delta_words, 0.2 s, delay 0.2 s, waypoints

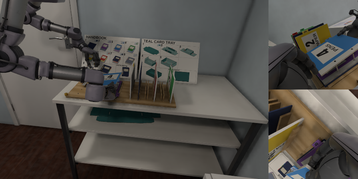R -99 399 772, 6 -17 98, 22 96 15, 0, tips 15 39 125, 21 54 124, 5 54 125, -11 54 121, -30 56 109. L -261 386 1016, 20 90 -39, -90 33 28, 30, tips 15 -24 124, 22 -69 126, 5 -69 125, -11 -40 66, -27 -38 60. Base. Camera 491, 2 48 88, 100 -5 0

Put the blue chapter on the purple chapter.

R down 15 tipaway 0 close 1t505534483i499483492m500490495r500497499l499499500 L right 0 tipaway 0 open 1t500500500i500500500m500500500r500500499l500500500 B500500500
